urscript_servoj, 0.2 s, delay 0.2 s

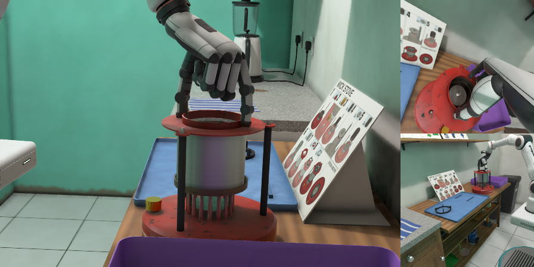R joints 24 27 69 -9 54 -24, 755 -265 263, 0 0 -100, 96 -29 1, 79, tips 21 -2 177, 21 133 179, 10 64 89, -15 61 79, -31 59 72. Torso joints 446. Camera 901 -1369 492, -15 96 -24, 99 16 3
servoj([0.4145, 0.4781, 1.2081, -0.1527, 0.9425, -0.4109])
rq_move(107)
set_thumb([0.021, -0.002, 0.177])
set_index([0.021, 0.133, 0.179])
set_middle([0.010, 0.064, 0.089])
set_ring([-0.015, 0.061, 0.079])
set_little([-0.031, 0.059, 0.072])
set_torso([0.446])

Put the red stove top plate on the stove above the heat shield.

servoj([0.4145, 0.4766, 1.2066, -0.1544, 0.9468, -0.4116])
rq_move(100)
set_thumb([0.021, -0.005, 0.177])
set_index([0.021, 0.136, 0.179])
set_ring([-0.014, 0.060, 0.080])
set_little([-0.030, 0.058, 0.073])
